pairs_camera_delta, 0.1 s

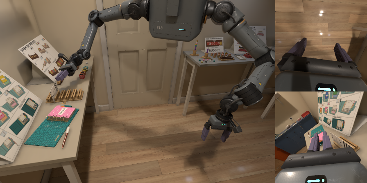R -472 -80 911, -19 68 -71, -93 12 36, 16. L 383 235 761, -12 88 45, -99 -10 -6, 94. Base. Camera 1361, 1 -83 -55

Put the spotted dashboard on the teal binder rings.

R: position x=-21 y=-10 z=+11 rotation rx=+4.4 ry=-8.5 rz=+0.2 | L: position x=+0 y=+0 z=+0 | base forward=+0 left=+0 turn_left=+0.0
